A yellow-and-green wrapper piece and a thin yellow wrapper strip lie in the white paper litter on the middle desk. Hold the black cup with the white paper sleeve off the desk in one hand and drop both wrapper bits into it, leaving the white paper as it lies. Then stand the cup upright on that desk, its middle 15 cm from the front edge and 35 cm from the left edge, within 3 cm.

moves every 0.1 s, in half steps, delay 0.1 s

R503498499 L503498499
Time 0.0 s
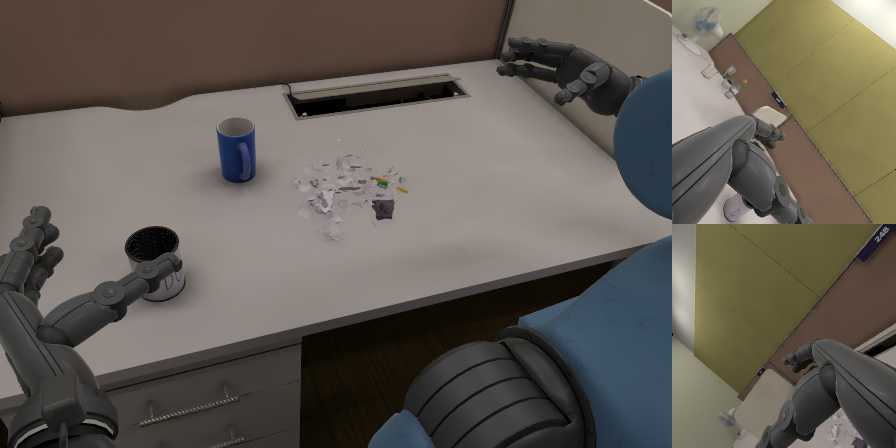C542 R574593436408494461462489592096t517487622i529606624m506607625r482607621e670663419 L455587338531497595595501469096t517513622i529394624m506393625r482393621e484665286

Rm500498500
Rm500481499r501490501
Rm500456486r504458495
Ri500499500m500445464r505437468
Rm500459457r504449449
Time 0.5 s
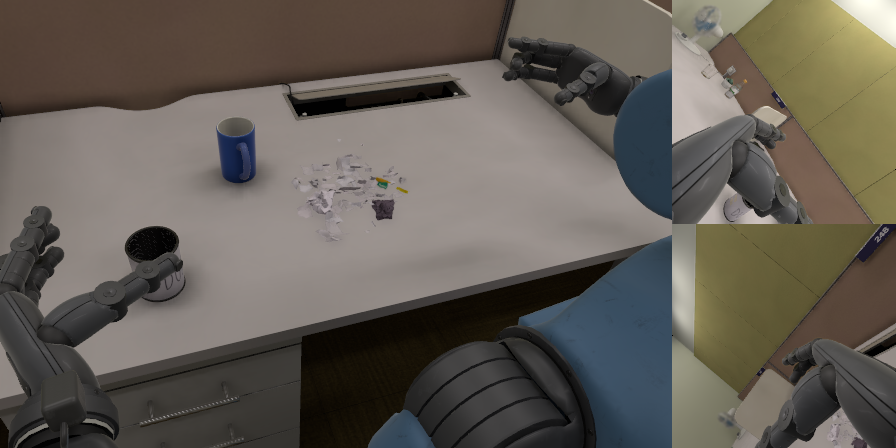C542 R574593436408494461462489592086t517487622i529606624m506573617r485577620e670663419 L455587338531497595595501469096t517513622i529394624m506393625r482393621e484665286

Rm500482469r501477454
hold
Rm500499494r500500492
Rm500500496
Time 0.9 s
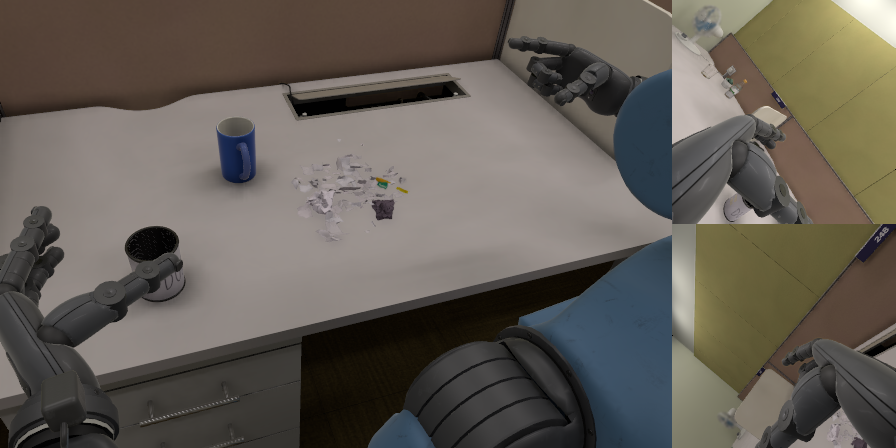C542 R574593436408494461462489592071t517487622i529605624m506544579r487540568e670663419 L455587338531497595595501469096t517513622i529394624m506393625r482393621e484665286

R500502500501498498500m500500497 L498502504499502502500
R498510505502496492500 L492512512497502503500
R496522514502494486500 L482526525494504504500
R495534520505490480500 L474538538491508505500
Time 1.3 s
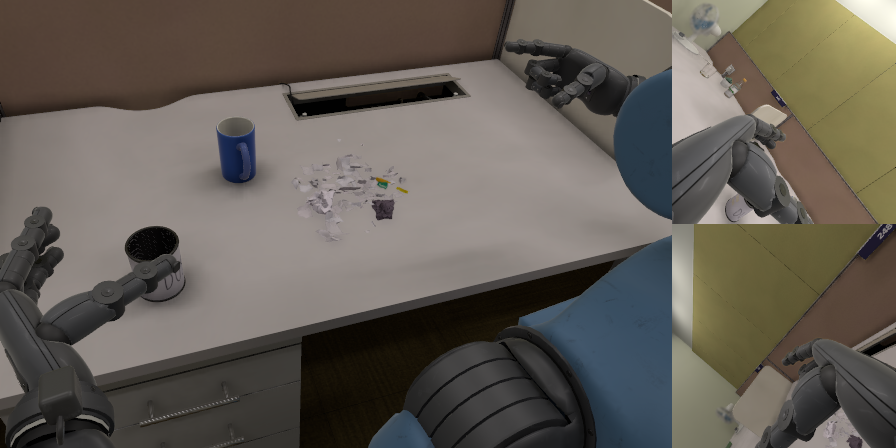C542 R573595437409498459460490591071t517487622i529605624m506544575r487540567e671662419 L453590340532499595595501468096t517513622i529394624m506393625r482393621e484665286

R494544523506486477500 L467548549489510506500
R490550526506486472500 L462556553487510505500
R488552530505486469500 L461562557486510507500
R488552530505484469500 L460562559486510507500
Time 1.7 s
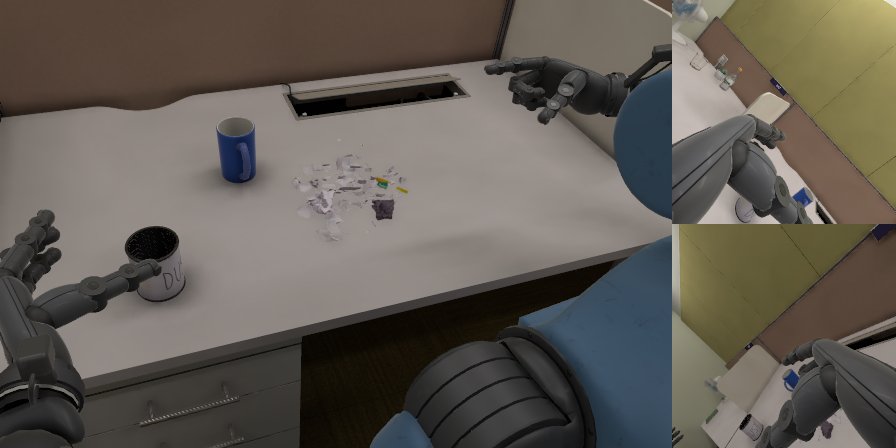C542 R571606443415517451449495586071t517487622i529605624m506544575r487540567e675656423 L445602351540509591592502460096t517513622i529394623m506393625r482393621e485667288

R488554530507484470500 L459562560486510507500
R488554527507486470500 L460560559486510507500
R488554527508486468500 L460560559486510507500
R487552529508484468500 L460560559485508509500
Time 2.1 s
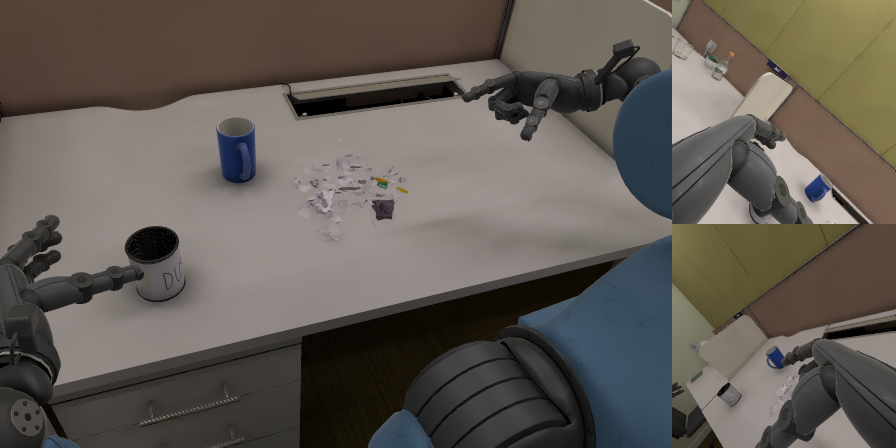C542 R568620449428538443439504579071t517487622i529605624m506544575r487540567e673650428 L436617365547521586588502452096t517513622i529394623m506393625r482393621e484667290

R487552529507484470500 L463562558485508509500
R488554527507486470500 L465566557486508507500
R488554527505486469500 L471570553489508506500
R485554528505486469500 L480576548491506505500
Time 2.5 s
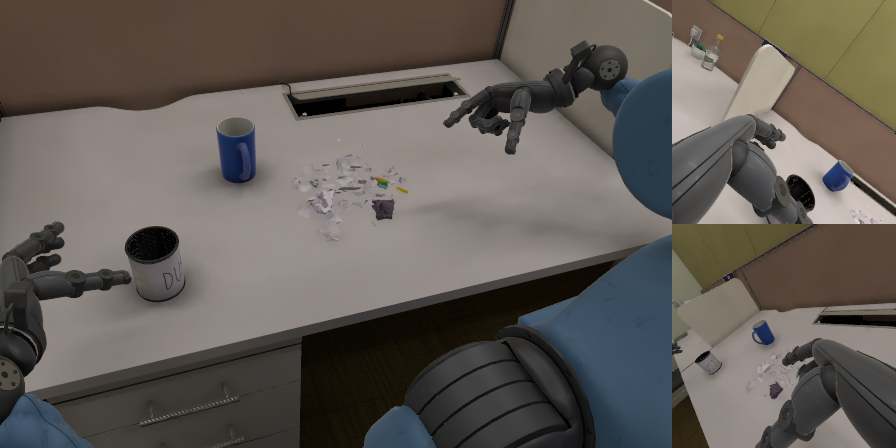C542 R566633456446556437432516572071t517487622i529605624m506544575r487540567e667645433 L428633378552533579584501445096t517513622i529394623m506393625r482393621e479664294

R485554528508486468500 L489576539492504503500
R486554526508484468500 L500572529495502502500
R487550525506486472500 L505558518
R487548523507488475500 L508540512
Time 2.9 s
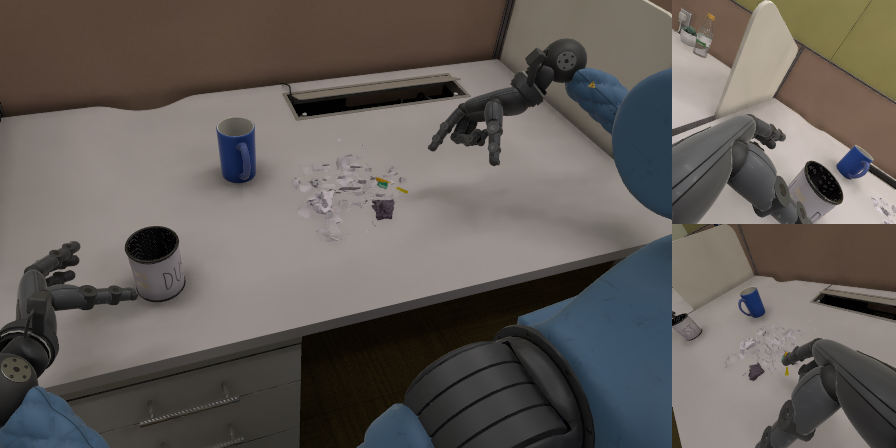C542 R563646462469569434429530564071t517487622i529605624m506544575r487540567e656639438 L426650386554537576582500442096t517513622i529394623m506393625r482393621e480665299

R492538518507490481500 L506522505
R494524513504494486500
R499512506502496490500
hold
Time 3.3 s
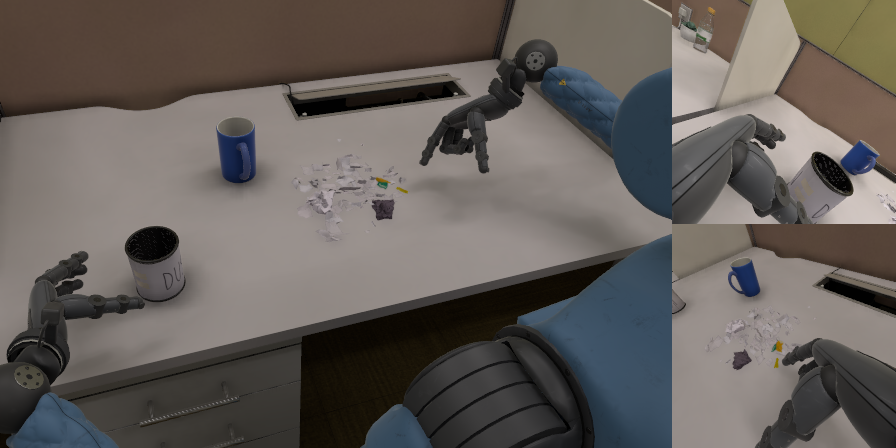C542 R561654466484574435430537561071t517487622i529605624m506544575r487540567e648635440 L426655387553537576582500443096t517513622i529394623m506393625r482393621e482668300

hold
hold
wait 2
R503496499 L505492498
hold
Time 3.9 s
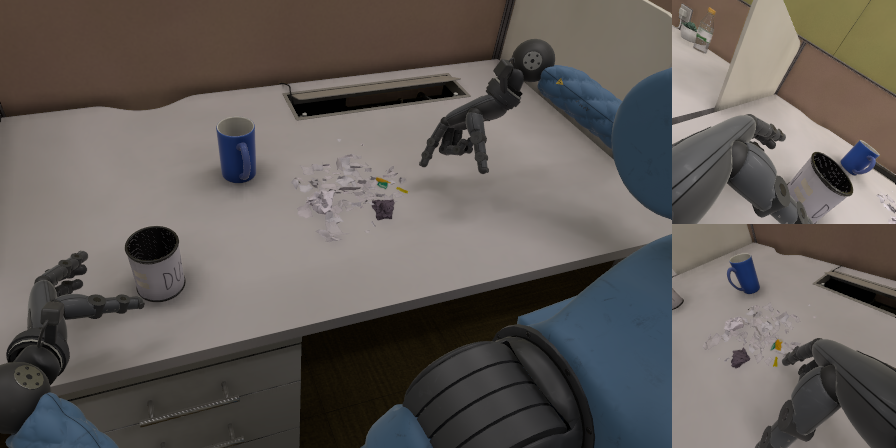C542 R561654466485575435430538560071t517487622i529605624m506544575r487540567e647634440 L426654387553537576582500443096t517513622i529394623m506393625r482393621e482668299

R503496497
R503496497
hold
Lt500498501i500502501m500502500r500502500
R500506496 L509502509i500501501m500501500r500504500
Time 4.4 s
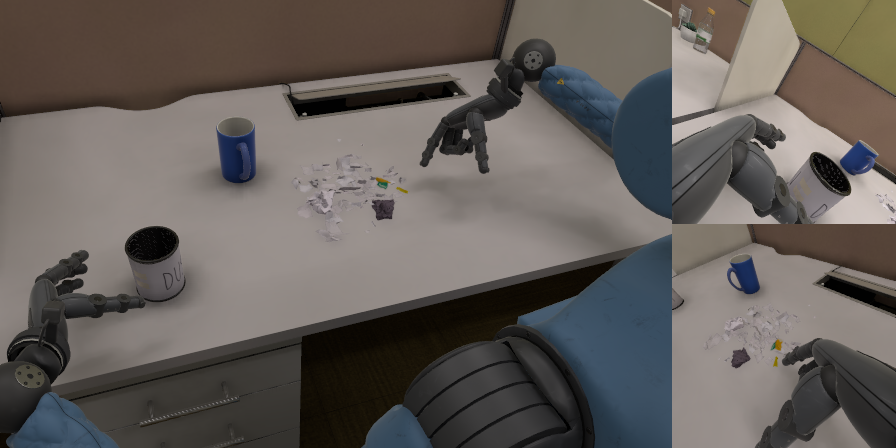C542 R561654466485575435430538560071t517487622i529605624m506544575r487540567e647634440 L427654387553537576582500443096t517513622i529394623m506393625r482393621e482668299

R498520490 L519508522t500494502i500503501m500502500
R495534487 L531514538t500498501m500503500
R495540487 L538518551
R496534489501500503500 L541516554e518520532
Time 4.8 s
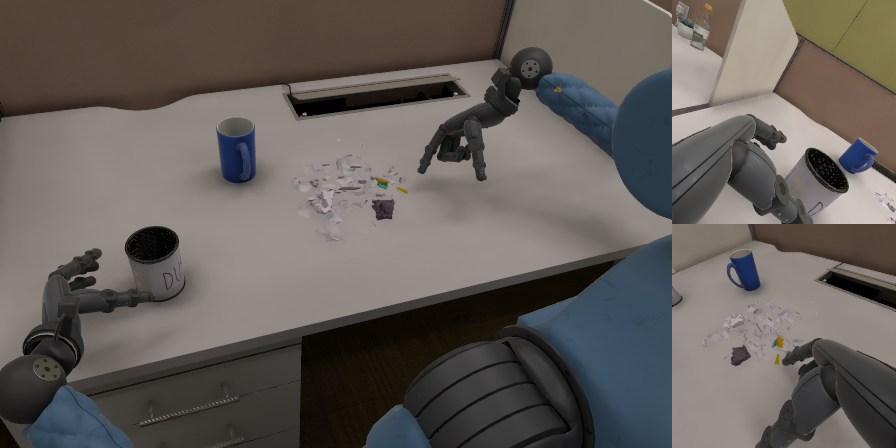C542 R560659465485575435430538560071t517487622i529605624m506544575r487540567e647636439 L430656392553537576582500443095t517508623i529398625m506395625r482397621e484670301

R499528493 L540510551
R503520497 L534504542
R503516497 L526500530
L515496516
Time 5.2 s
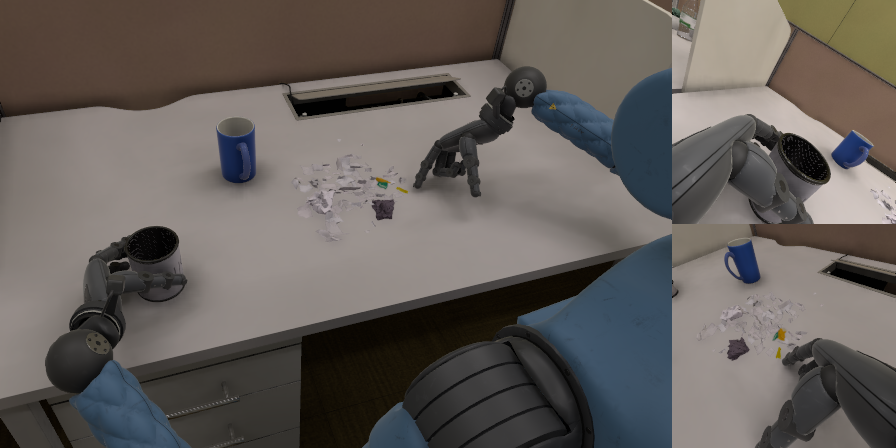C542 R560666463484575436429537560071t517487622i529605624m506544575r487540567e648640438 L438660403553537576582500443095t517509623i529399625m506397625r482397621e488673306

R501504498i500501500
hold
R503504497499500497500 L501498498t500498501i500501500m500502500r500502500
Lt500496501i500503500m500505500r500505500
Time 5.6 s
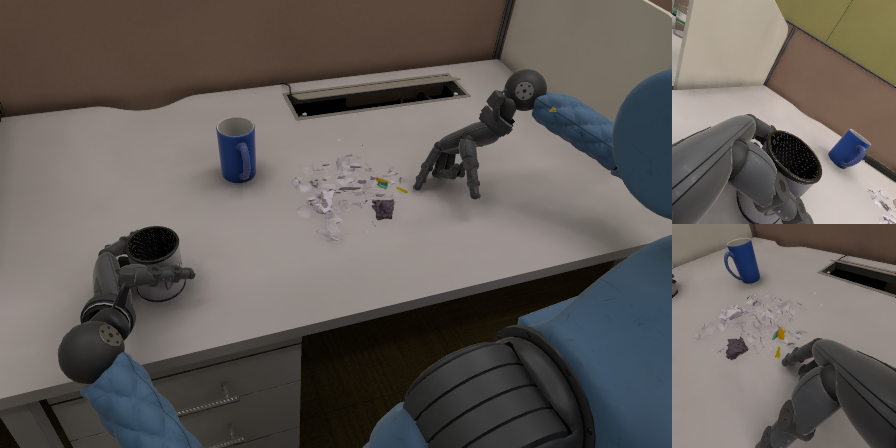C542 R560666463483575436429536561070t517487622i529604624m506544575r487540567e648641437 L440660405553537576582500443095t517509623i529399625m506397625r482397621e488674307

Ri500502499 Li500503499m500505500
Ri500502499 Lt500501500i500495499m500505500r500505500
Lm500505500r500505500
Ri500502499 Lm500505500r500505500
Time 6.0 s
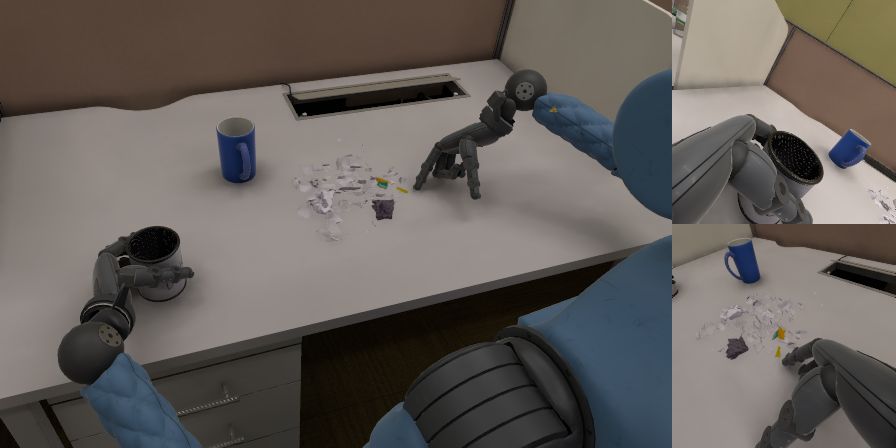C542 R560666463483575436429536561071t517487622i529604624m506544575r487540567e648641437 L440660405553537576582500443088t517506624i528402626m506402624r483402621e488674307

Lt500501500m500505500r500505500
Ri500502499 Lm500505500r500505500
Lm500505500r500505500
Ri500500499 Lm500505500r500505500
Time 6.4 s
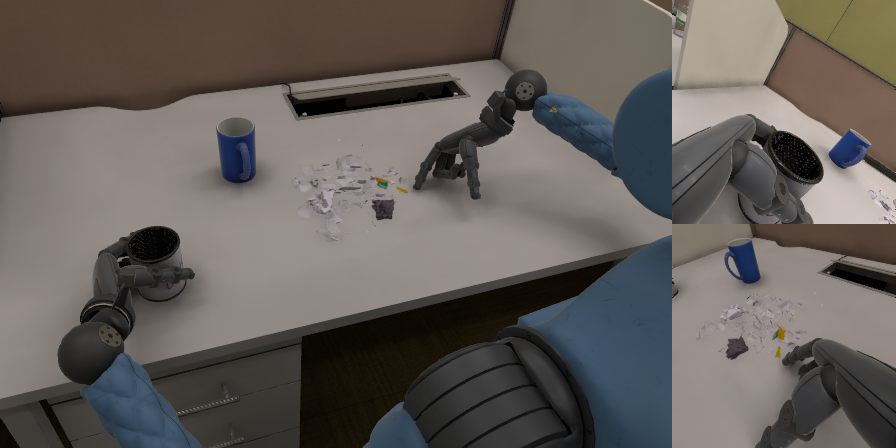C542 R560666463483575436429536561071t517487622i529605623m506544575r487540567e649641437 L440660405553537576582500443088t517508623i529399625m506409624r483409621e488674307

Ri500498500 Lm500505500r500505500
Ri500497501 Lm500505500r500505500
Ri499494502 Lm500505500r500505500
Ri499492503 Lt500494501i500501500m500499500r500496500
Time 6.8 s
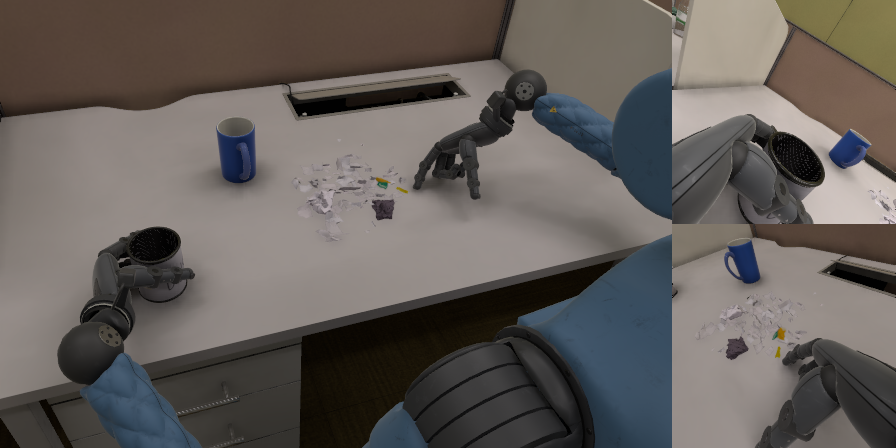C542 R560666463483575436429536561071t517487622i529605623m506544575r487540567e648641437 L440660405553537576582500443086t517509623i529399625m506414625r484414621e488674307

R503502497i499491503 Lt500489503i500502501m500499500
Ri499491503 Lt500486503i500504501m500501500
Ri499492502 Lt500491502m500504500r500499500
L503488499t500494501m500508499r500502500
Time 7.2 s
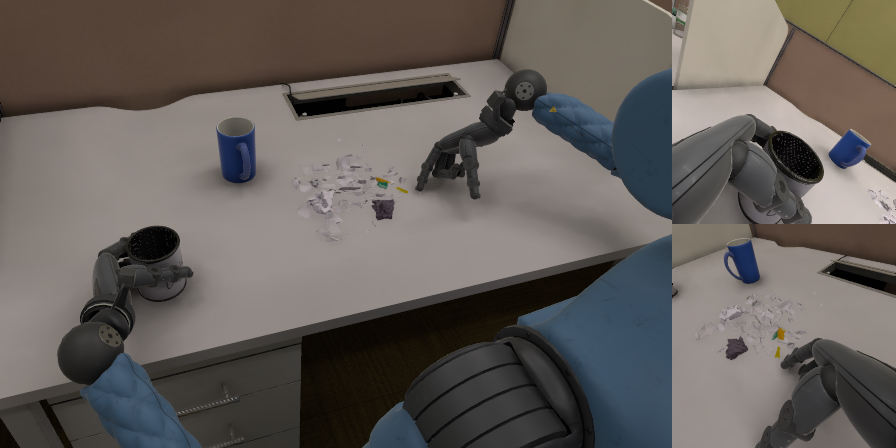C542 R560666464483575436429536561068t517487622i528598626m506544575r487540567e648641437 L440660405553537576582500443080t517503625i528402626m506411625r484411621e488674307

L503476499r500502500
Ri500499500 L502460501
L501450498
Ri500501500 L501456498
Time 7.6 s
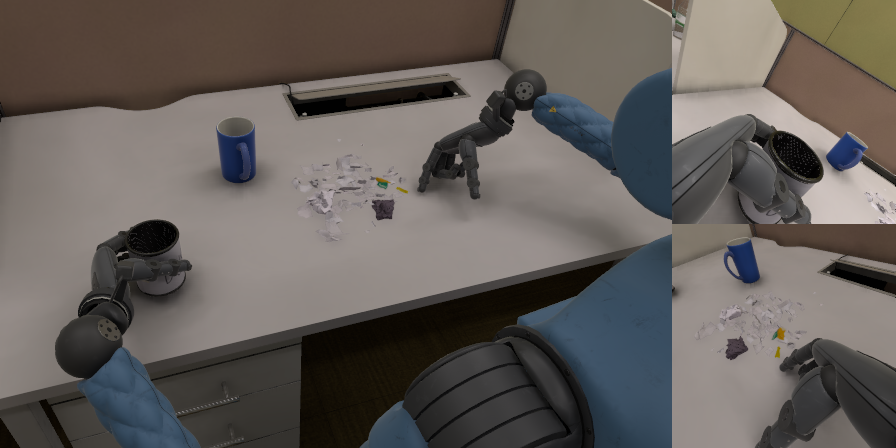C542 R560666464483575436429536561066t517487622i528594627m506544575r487540567e648641437 L440655405553537576582500443078t517502625i528404626m506412625r484412621e487673308

L503466499
Ri500502499 L503480499
hold
Ri500503499
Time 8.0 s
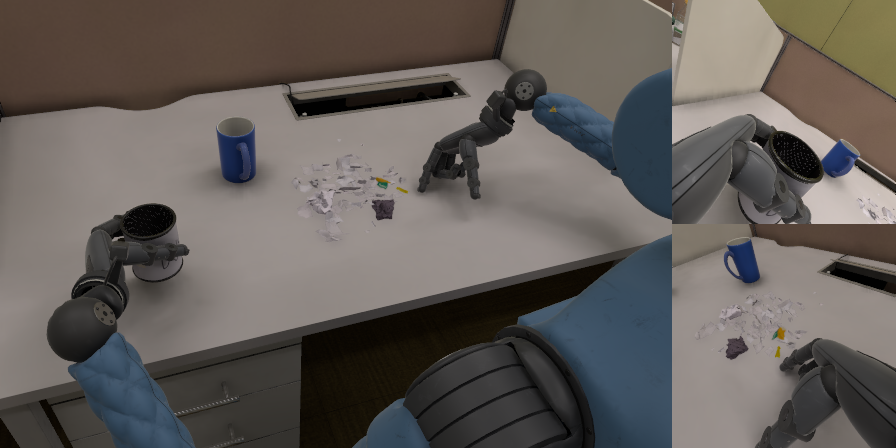C542 R560666463483575436429536561066t517487622i528594626m506544575r487540567e648641437 L440649405553538576582500443077t517502625i528404626m506412625r484412621e484670308

Ri500503499
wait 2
Ri500502500
hold
Ri500501500
Lt499496500
hold
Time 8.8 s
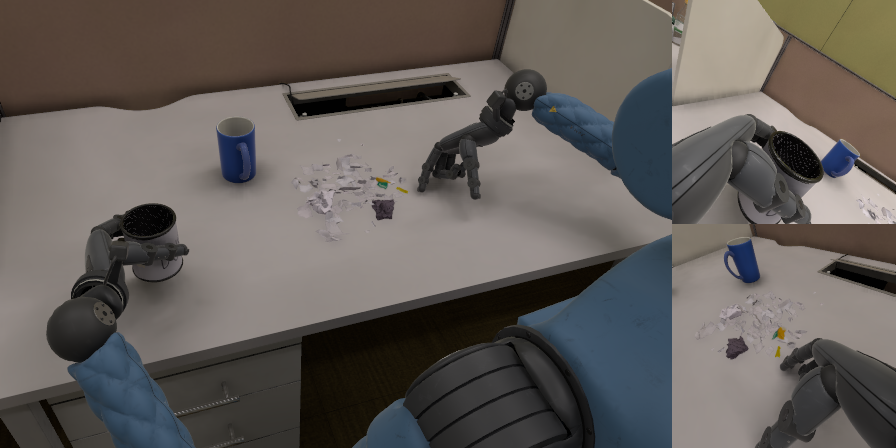C542 R560666463484575436429536561066t517487622i528595626m506544575r487540567e648641437 L440649405553537576582500443077t517502625i528404626m506413625r484412621e484670308

hold
Ri500501500 Lt500496501i500501500r500501500
Lt500495501i500502500r500502500
hold
hold
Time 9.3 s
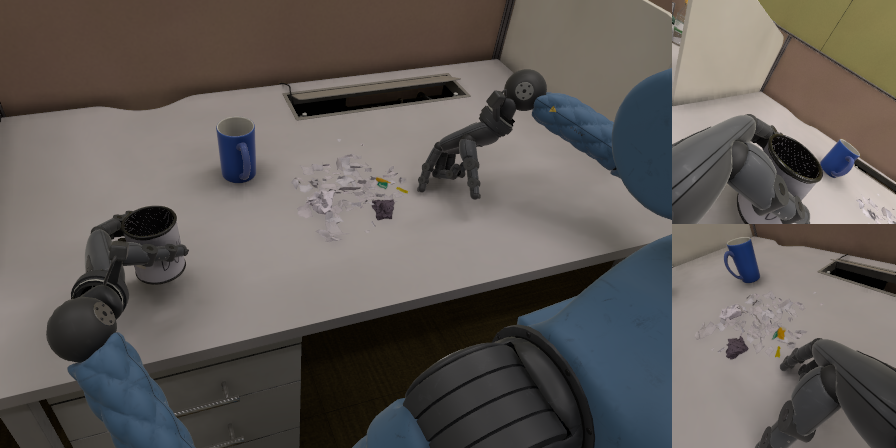C542 R560666463484575436429536561066t517487622i528595626m506544575r487540567e648641437 L440649405553537576582500443075t516501625i528405627m506415625r484413621e484670308

Lr500499500
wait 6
Ri500502500
hold
hold
R499490497e485500500 L518496495500506500500m500506500r500501500
R493480497i500503499 L536498488500512500500t501494500i500501500
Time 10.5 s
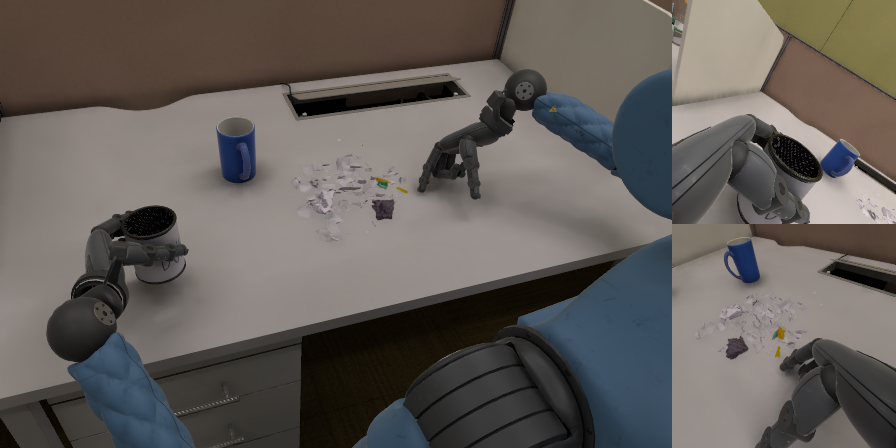C542 R560666463484575436429536561066t517487622i528595626m506544575r487540567e648641437 L440649405554537576582500442074t516500625i528406626m506414625r484413621e484670308

R480480495i500506499 L558498478500518500500
R474486495i501508498 L577498471500524500500t501494501i500501500
R476498495 L589500468502528501500t500493501i500502500m500507499r500502500
R484508497i500503499 L596500467502530501500
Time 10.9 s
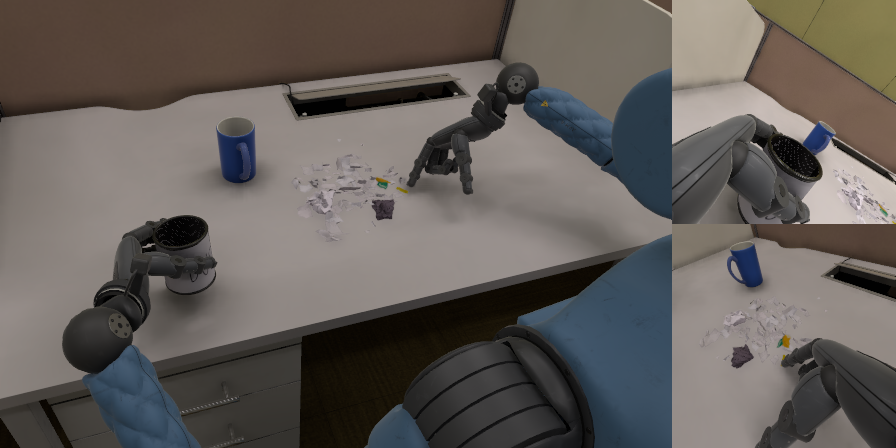C542 R555663463484575436429537560070t517487622i529603624m506544575r487540567e644639438 L455649400564537567572500431072t517499625i528407626m506415625r484414621e487672303

R492512498 L601500467500532500500i500502500m500508499
R499512497 L601500467500534500500
Ri500501500 L601500467500534500500t500492500e525512485
R505500498 L602500465500532500500e524512487
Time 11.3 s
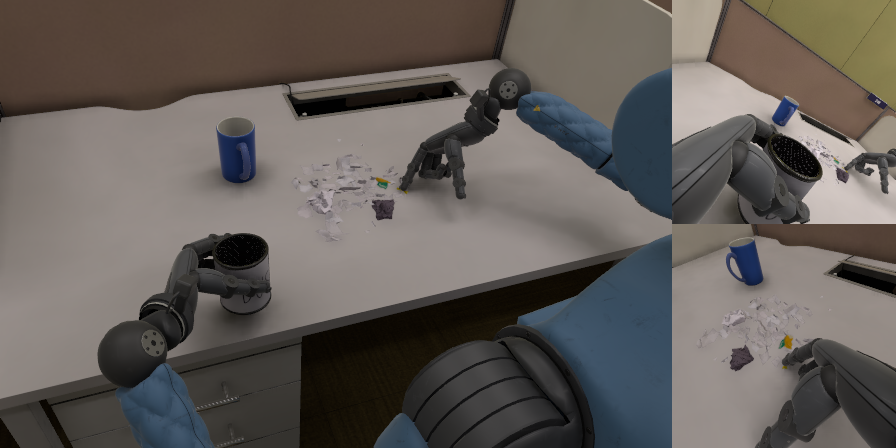C542 R553666463484575436429537561071t517487622i529605624m506544575r487540567e642640437 L477650392578537550553501415071t517499625i528409626m506415625r484415621e492675297

R509500491 L603500468500532500500e522510486
R515500481 L603500468500532500500e520506485
R524500467 L603500468500532500500t500492501i500501500m500509499r500502500e521506488
R530500459 L601502467500532500500e520508489
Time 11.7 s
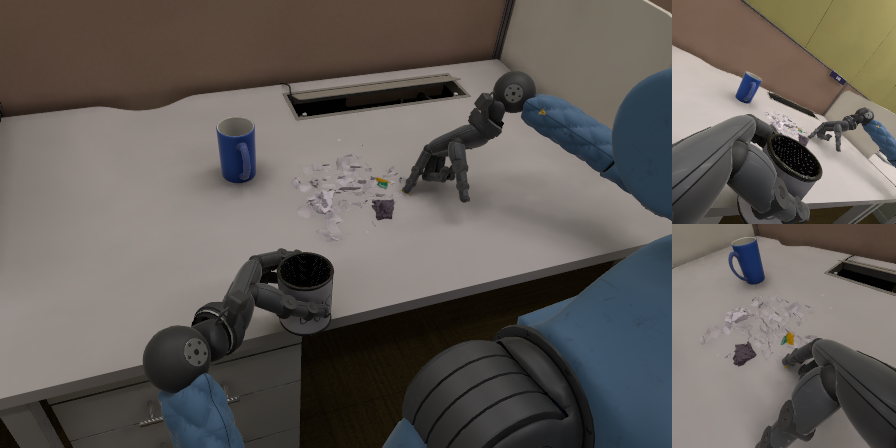C542 R555666460484575436429536561071t517487622i529605624m506544575r487540567e644641437 L500650384588538530532501405071t517499624i528409626m506415625r484415621e498677293

R533500458 L602506470500530500500e524510491
R533500458 L601514476500526500500e531510490
R527500464 L596532487500516500500e549514485
R519496473 L591550498e568518481
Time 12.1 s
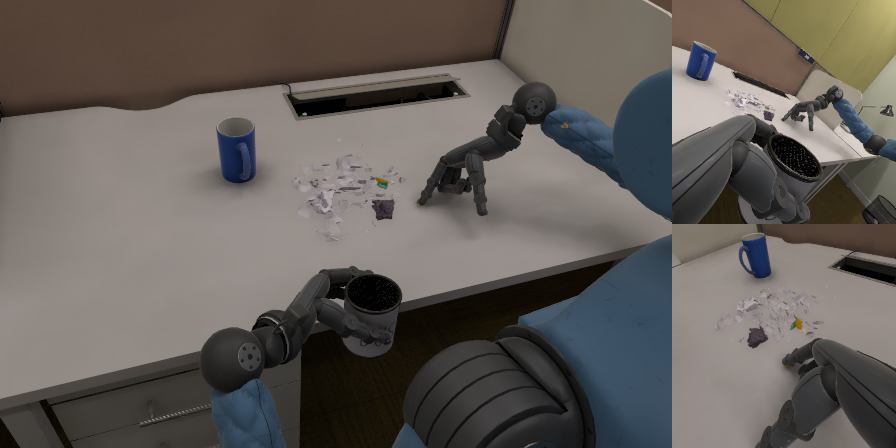C542 R561666451484575436429536561071t517487622i529605624m506544575r487540567e653645435 L522654378592538511512501401071t517499624i528409626m506416625r484416621e505679290

R509484484 L584562508500496500500e583518477
R502470495501500498500t500503501i500497501 L577568515500490500500
R495464506510496498500t500508502i499492501 L573572518500486500500e575500466
R487470514519492498500t500512502i499488501 L573574518499486502500e558490460
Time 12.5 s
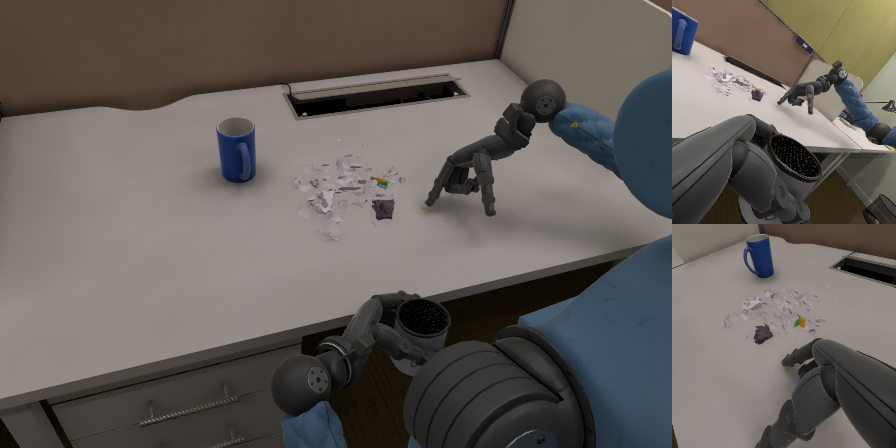C542 R563663449484576437430536561068t517488622i529602625m506544575r487540567e656645435 L540668381592537515516500401071t517499624i528409626m506416625r484416621e523683284

R481488518526488496500t500510501i499490500 L574574516499486502500e534484460
R475500521530486496500t500510497 L574574516500486500500e518484466
R474506523530488496500t500509493i500494493 L570574519500488500500e515492481
R477508522532488497500t500511487i499491488 L566570524500488500500e521500498
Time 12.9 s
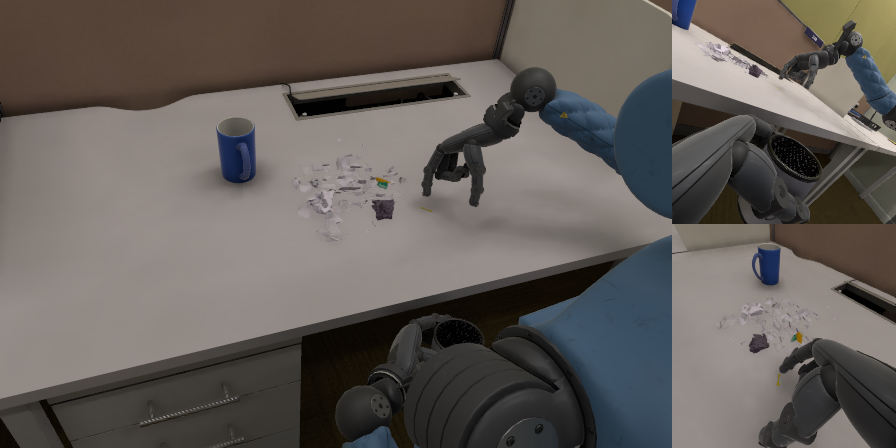C542 R558661454492588453425526561047t517503623i527590625m506544575r487540567e651640437 L557685385590537524525500403071t517499624i528409626m506416625r484416621e532680275

R477508520530488496500t500511486i499489484 L554554540500490500500e508512526
R481506518526488496500t500511490i499491489 L535538558499492502500e488522550
R485502513521492498500t500511495i499490495 L514518566e477526564
R492502507513496500500t500510499i499490499 L500504564e471524568
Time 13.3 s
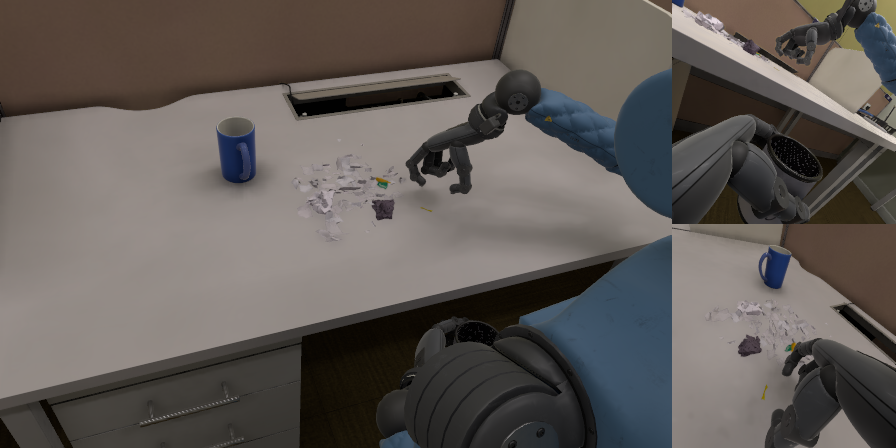C542 R554664460498596471420515558026t517517608i527576609m506544575r487540567e646638438 L567696396588538529531500405071t517499624i528409626m506416625r484416621e534682279

R497500503506498501500t500511500i499488500 L496498553e469518558
R498498499i499488500 L497498540
Rt500505500i499495500 L497498521
Rt500504500i500495500 L499496506
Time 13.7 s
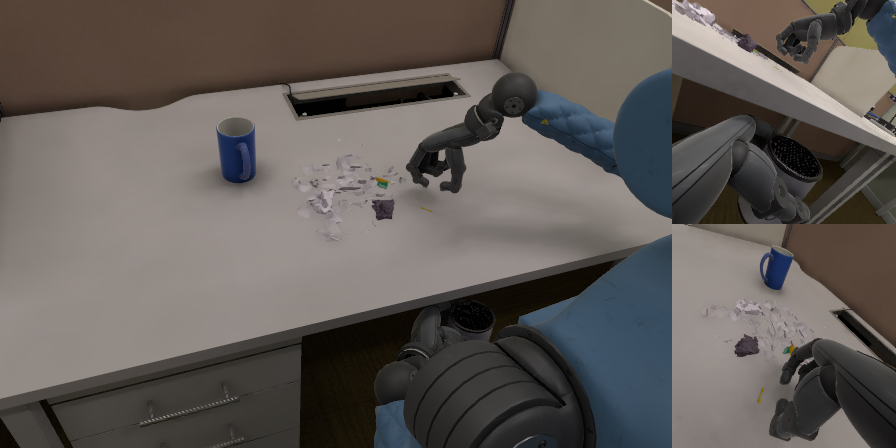C542 R553664461498597476419513558007t517529608i525561609m506544575r487540567e645638438 L567697407588538529532500405071t517499624i528409626m506416625r484416621e528686291

Rt500505500
Rt500496499i500496499m500500499r500500499
Rt500497500i500499500
Rt500502500
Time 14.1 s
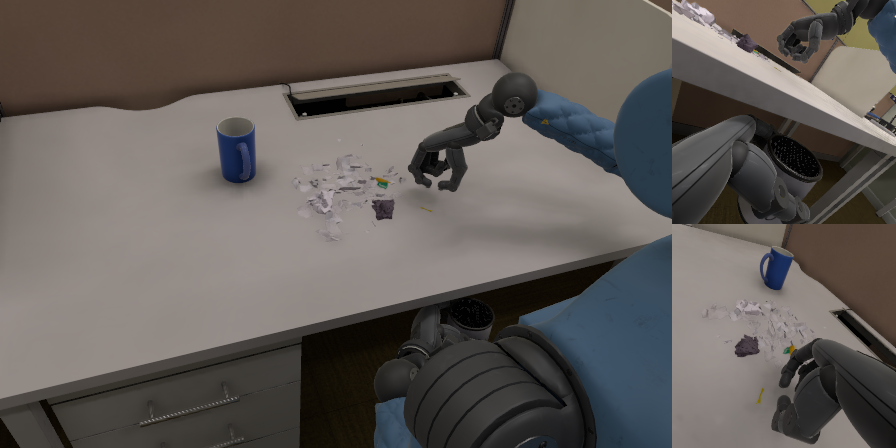C542 R553664461498597476419513558004t517531607i525557609m506544575r487540567e645638438 L567697407588538529532500405071t517499624i528409626m506416625r484416621e528686292

Rt500502499i500498499 L499498497
Rt500501500i500501500m500500501r500500501 L499500497
Rt500501500i500500499 L499500497
Rt500503501i500502501
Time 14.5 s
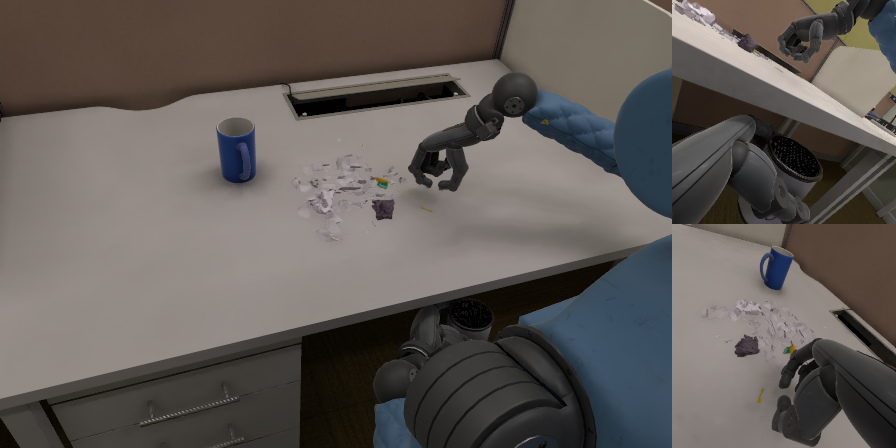C542 R553664461498597476419513558002t517532607i525557608m506544575r487540567e645638438 L566697407588538529532500405071t517499624i528409626m506416625r484416621e528686292

Rt500503500
hold
R500498496503496499500
R499502493503492499500
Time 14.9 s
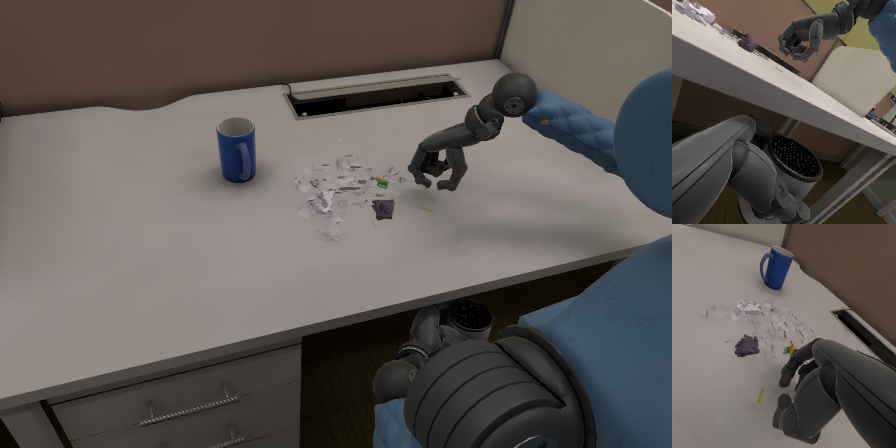C542 R553664461498597476419513557000t517534608i525558609m506544575r487540567e645638438 L566697407588538529532500405071t517499624i528409626m506416625r484416621e528686292

R496506489500486500500
R496510485498480499500
R495512482500478500500
R495512482500478500500
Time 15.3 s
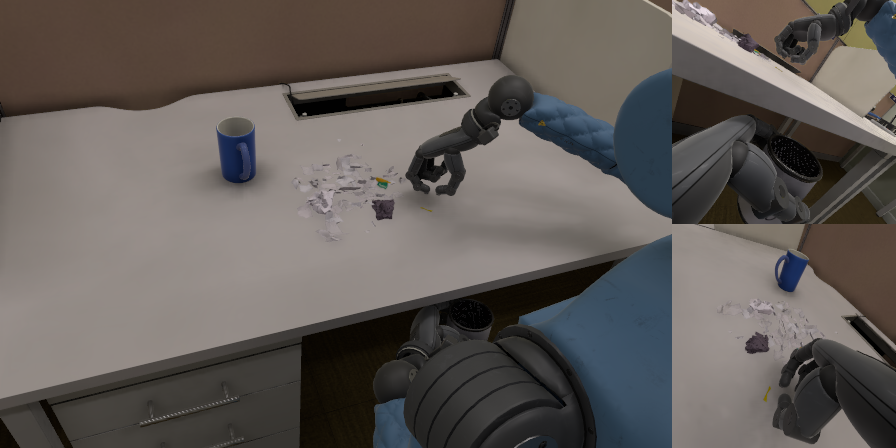C542 R552666459502597476413513547000t517535608i525558609m506544575r487540567e645638438 L566697407588538529532500405071t517499624i528409626m506416625r484416621e528686292

R494516484500480500500
R496520489501486498500
R499524493501492498500
R500522496502496501500
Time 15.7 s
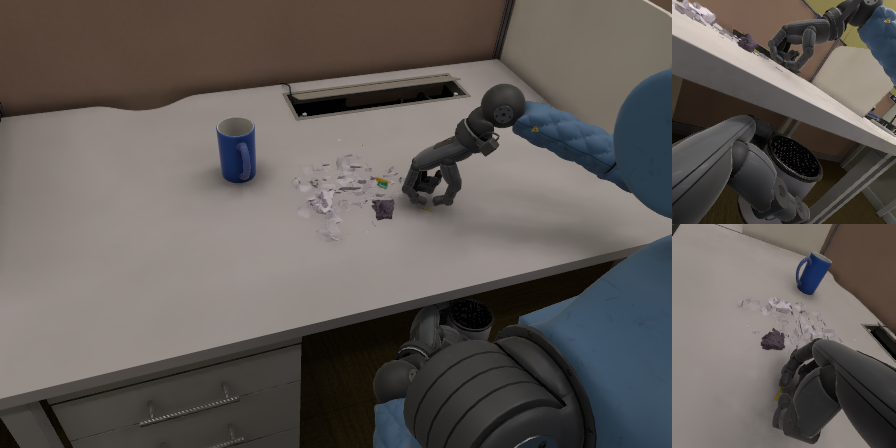C542 R551671456506597477407514535000t517535608i525558609m506544575r487540567e643639438 L566697407588538529532500405071t517499624i528409626m506416625r484416621e528686292

R501516498
R501506498500500500500
hold
Lt500490500i501501500m500509498
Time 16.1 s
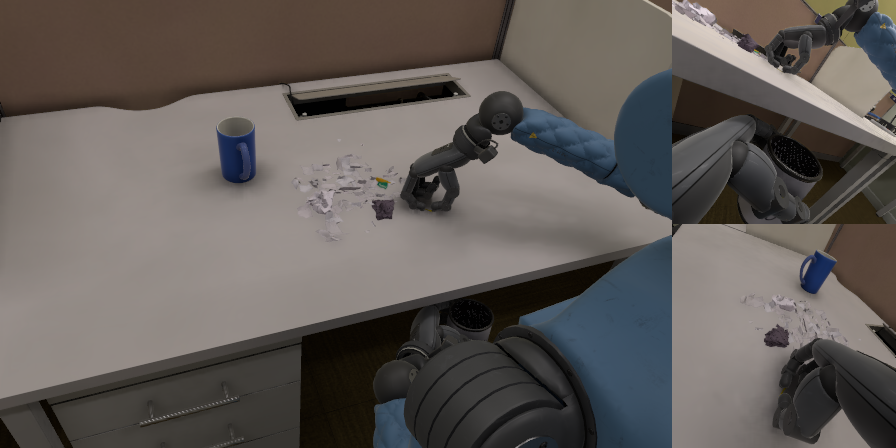C542 R551673456505597477407513534000t517535608i525557608m506544575r487540567e643641437 L566697407588538529532500405071t517499624i528409626m506416625r484416621e528686292

Rt500502500i500499501
Rt500504500i500496501
Rt500504500
Rt500504500i500496501
Rt500504500i500496501
Ri500496500
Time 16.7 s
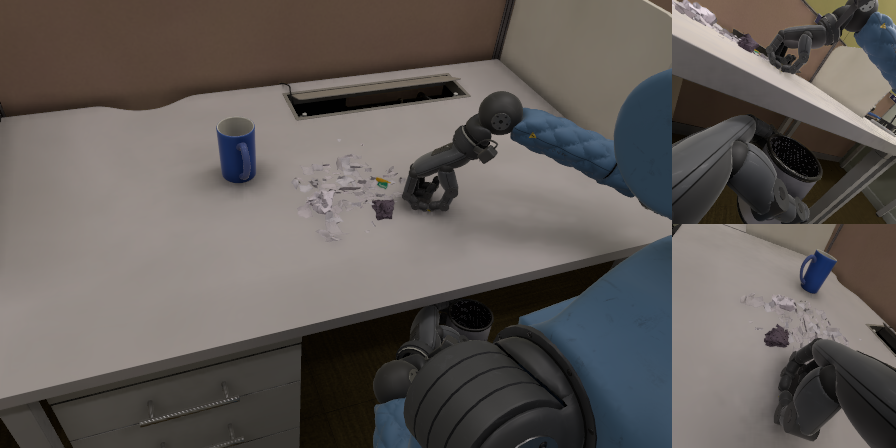C542 R551674456505597477407513534000t517539607i524553608m506544575r487540567e643641437 L566697407588538529532500405070t517499624i527410626m506416625r484416621e528686292

Rt500504500i500496499
Rt500504500i500496499
hold
Rt500504500
R503504499
Rt500505499
hold
Rt501502498i500497498m500500499r500500499
Rt501504498i500495497m500500497r500500498
Rt501506496i499493495r500500497
R504504495m500500497r500500497
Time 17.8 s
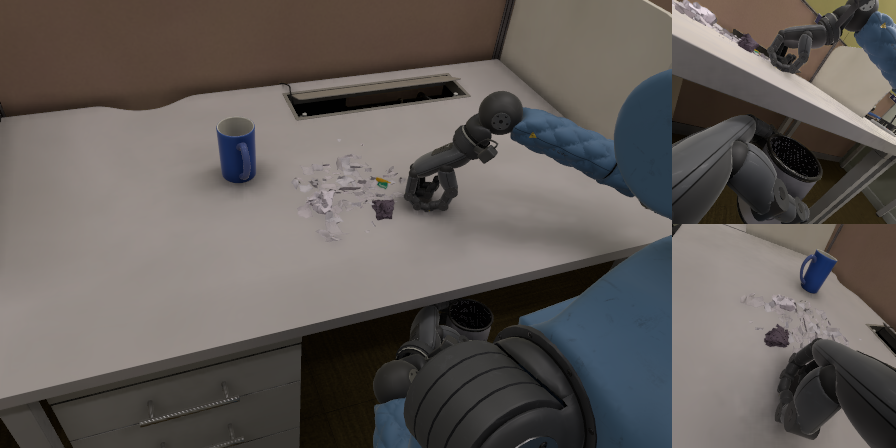C542 R551673456505597477407513534000t517540608i524550609m506544573r487540566e643641437 L566697407588538529532500405070t517499624i527410626m506416625r484416621e528686292

R507502485m500500497r500500497
R512502470m500500497r500500497
R516502450t502506498m500500497r500500497
R521502435m500500497r500500497e525522489
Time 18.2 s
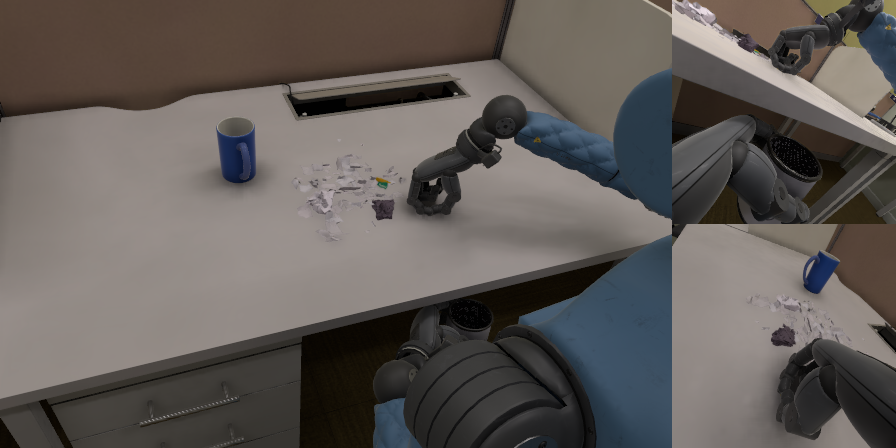C542 R552674452505597477407513534000t516541607i524549608m506544570r487540562e645642437 L566697407588538529532500405070t517499624i527410626m506416625r484416621e528686292

R524502429m500500497r500500497 Lt499491501i501501500
R523502427m500500497 Li501501500
R523502427m500500497r500501498 Li501500500
R523502427m500500497 Lt500489501i501501500m500510499
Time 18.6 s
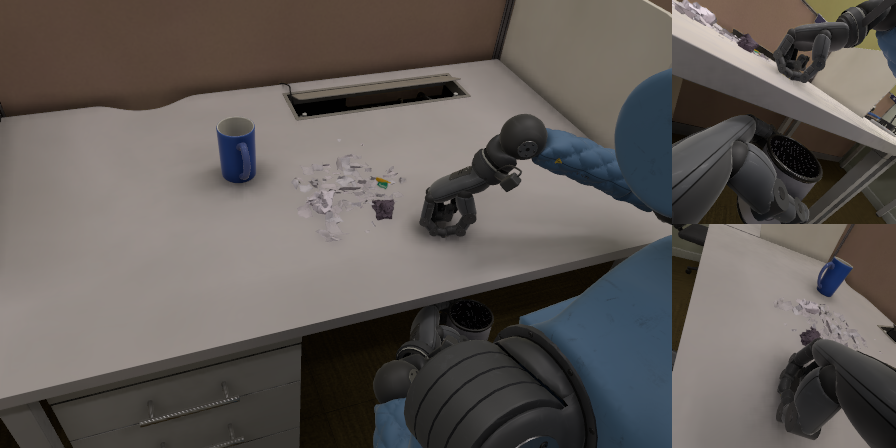C542 R557674437505597478407513534000t516541607i524549608m506544566r487540559e651645435 L566697407588538529532500405070t516499624i527411626m506416625r484416621e528686292

R523504425m500501498r500501499
R523504427r500501499
R522504433r500501499
R520504441r500501499e507518490
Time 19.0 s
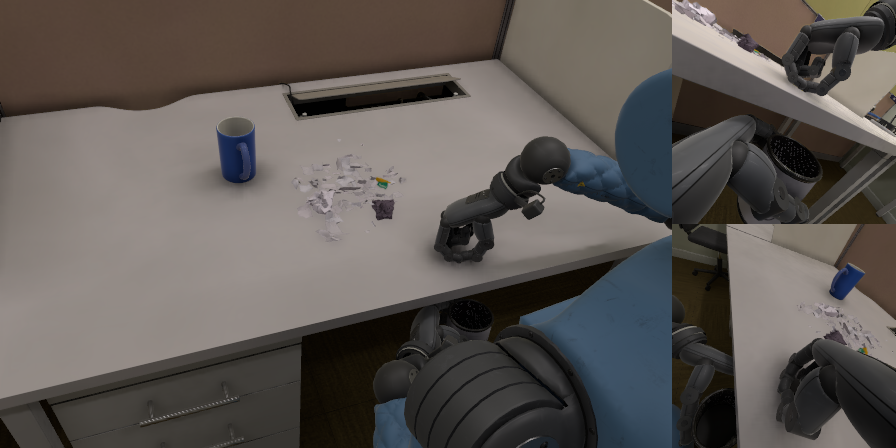C542 R561674422505597478407513534000t516541607i524549608m506545563r487542557e655648433 L566697407588538529532500405069t516499624i527411626m506416625r484416621e528686292

R518504451e505518489
R514504460r500501500
R513504466
R512504468
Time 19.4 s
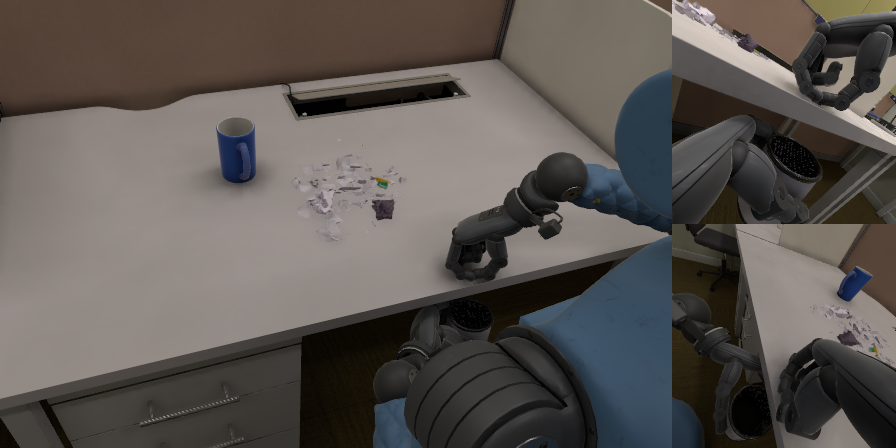C542 R564674412505597477407513534000t516541607i524549608m506545563r486543556e656651431 L566697407588538529532500405069t516499624i527411626m506416625r484416621e528686292

R511504470 Lt501489501m500510498
R510504474
R508504482t502502499i500498498m500499502r500499502
R504502491t502496500i501506500m500498507r500499505
